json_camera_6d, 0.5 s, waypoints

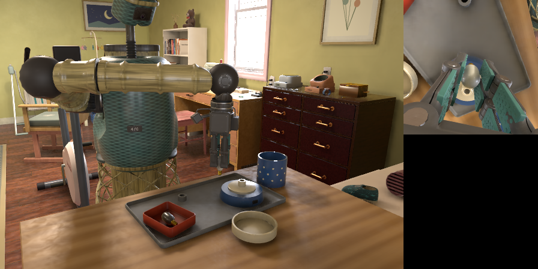R 53 73 918, -2 96 27, 20 -26 94, 23. Camera 443, 0 -96 -27
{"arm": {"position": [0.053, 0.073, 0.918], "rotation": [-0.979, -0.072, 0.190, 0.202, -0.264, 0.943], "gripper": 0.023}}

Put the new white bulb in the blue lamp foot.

{"arm": {"position": [0.119, 0.077, 0.918], "rotation": [-0.986, -0.056, 0.158, 0.167, -0.262, 0.950], "gripper": 0.017}}
